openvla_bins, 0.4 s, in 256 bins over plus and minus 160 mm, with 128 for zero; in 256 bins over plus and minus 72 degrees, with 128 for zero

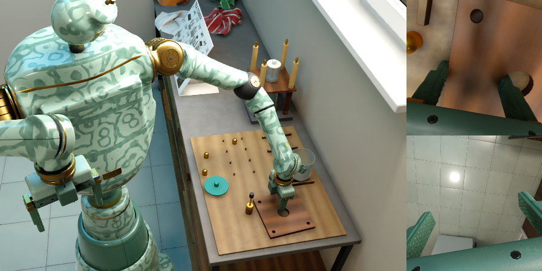R -268 153 882, -3 72 69, 85 -35 40, 110. L 273 240 1612, -3 71 70, 28 68 -68, 63. Base. Camera 1314, 3 -71 -70

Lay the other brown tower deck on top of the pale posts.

128 128 128 128 128 128 255 128 123 122 128 128 128 121 128 128 128
